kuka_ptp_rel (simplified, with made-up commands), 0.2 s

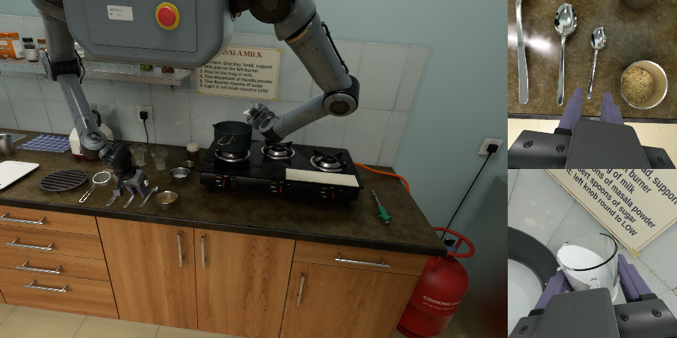R joints 25 44 -81 92 46 -12 -1, 555 -186 294, 95 27 -14, 28 -60 75, 69. L joints 42 34 -146 101 38 -59 96, 179 200 66, 43 -5 -90, -11 -99 0, 30. Torso joints 712. Base. Camera -712 -287 693, 88 6 -47, 10 -99 6

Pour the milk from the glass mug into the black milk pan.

R: PTP_REL {A1 0.16, A2 -0.59, A3 -0.86, A4 -0.16, A5 2.07, A6 -0.12, A7 -6.18}
R: GRIP(58.6)
L: PTP_REL {A1 0.01, A2 0.01, A3 -0.05, A4 0.01, A5 0.04, A6 0.00, A7 -0.01}
